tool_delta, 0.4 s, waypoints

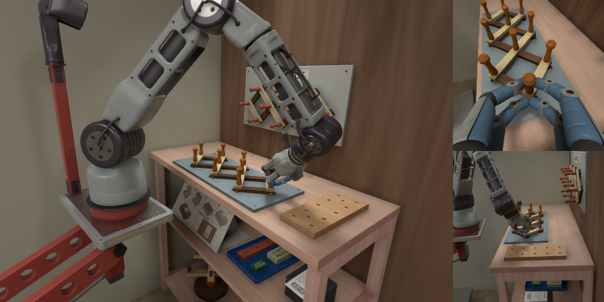R 153 297 750, -26 68 68, 93 0 36, 8, tips 18 -10 146, 18 14 146, -18 7 145, -18 -5 145. Base. Camera 371, 1 28 96, 100 -2 0

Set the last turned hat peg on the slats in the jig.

R495499505500500500492t500506497i500492497m500496499r500504499
